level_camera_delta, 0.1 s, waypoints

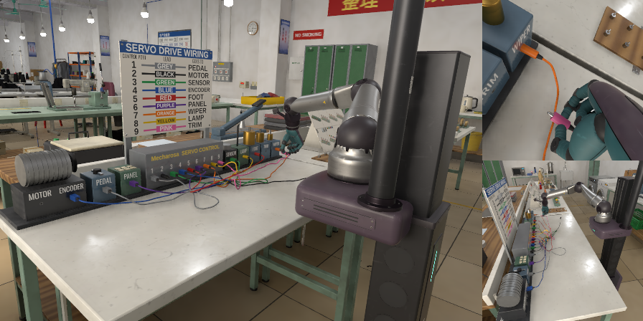R 214 350 1501, -37 92 -16, 65 38 66, 3, tips 18 34 106, 18 57 108, 7 45 62, -10 43 56, -22 42 50. Base. Camera 403, 1 25 97, 100 -4 0

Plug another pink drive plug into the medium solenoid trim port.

R488503510500500500497t499503498i501494497m500500500r500500500l500500500 B500500500
